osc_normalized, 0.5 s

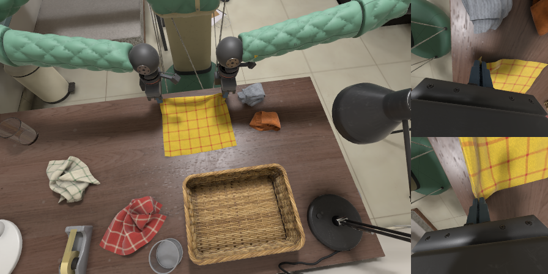R 526 -131 57, 1 0 -100, 100 0 1, 2. L 526 126 57, 1 0 -100, 100 0 1, 3. Base. Camera 997 16 740, -40 2 -92, 9 100 -1

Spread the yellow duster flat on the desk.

[0.039, -0.001, -0.212, 0.000, 0.000, 0.000, 0.99, 0.033, -0.003, -0.216, 0.000, 0.000, 0.000, 0.90, 0.000, 0.000, 0.000]
